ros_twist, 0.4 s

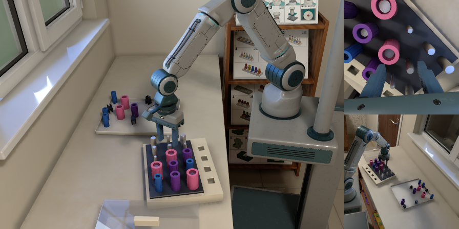R 437 317 138, 0 0 -100, 93 -36 0, 50. Base. Camera 152 1232 841, 24 -81 -53, -97 -25 -5

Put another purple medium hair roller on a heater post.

twist: {linear: {x: 0.139, y: -0.182, z: 0.006}, angular: {x: 0.00, y: 0.00, z: -0.18}}
gripper: {position: 0.050}
cmd_vel: {linear: {x: 0.000, y: 0.000}, angular: {z: 0.000}}
